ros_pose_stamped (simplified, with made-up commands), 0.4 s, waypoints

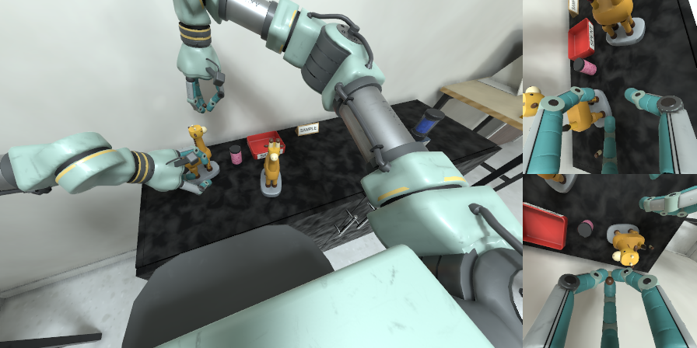R 577 -24 241, 9 12 -99, 19 97 14, 6, tips 0 -12 146, 9 6 146, -9 6 146. L 440 32 130, 36 -56 -75, -92 -33 -20, 50, tips 0 33 146, 29 -17 146, -28 -17 147. Base. Camera 99 -24 503, 60 -21 -78, -33 -95 0
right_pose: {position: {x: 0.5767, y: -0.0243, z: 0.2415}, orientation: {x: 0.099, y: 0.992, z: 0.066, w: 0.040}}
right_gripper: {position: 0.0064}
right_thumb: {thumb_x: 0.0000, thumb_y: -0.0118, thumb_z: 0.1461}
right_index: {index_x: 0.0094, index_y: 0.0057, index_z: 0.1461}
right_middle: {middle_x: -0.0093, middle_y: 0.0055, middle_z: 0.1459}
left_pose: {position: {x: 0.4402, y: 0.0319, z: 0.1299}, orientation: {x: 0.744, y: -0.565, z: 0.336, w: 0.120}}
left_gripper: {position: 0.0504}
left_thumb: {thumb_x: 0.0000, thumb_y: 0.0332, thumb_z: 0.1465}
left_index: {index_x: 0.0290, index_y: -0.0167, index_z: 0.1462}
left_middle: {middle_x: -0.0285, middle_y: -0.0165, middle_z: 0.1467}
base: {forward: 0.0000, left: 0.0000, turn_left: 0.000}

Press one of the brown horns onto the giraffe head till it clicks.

right_pose: {position: {x: 0.5708, y: 0.0252, z: 0.2312}, orientation: {x: 0.107, y: 0.994, z: -0.006, w: -0.012}}
right_gripper: {position: 0.0000}
right_thumb: {thumb_x: 0.0000, thumb_y: -0.0077, thumb_z: 0.1441}
right_index: {index_x: 0.0043, index_y: 0.0026, index_z: 0.1432}
right_middle: {middle_x: -0.0048, middle_y: 0.0027, middle_z: 0.1429}
left_pose: {position: {x: 0.4402, y: 0.0318, z: 0.1300}, orientation: {x: 0.747, y: -0.563, z: 0.333, w: 0.119}}
left_gripper: {position: 0.0502}
left_thumb: {thumb_x: 0.0000, thumb_y: 0.0330, thumb_z: 0.1464}
left_index: {index_x: 0.0291, index_y: -0.0169, index_z: 0.1462}
left_middle: {middle_x: -0.0283, middle_y: -0.0162, middle_z: 0.1458}
base: {forward: 0.0003, left: 0.0001, turn_left: 0.000}
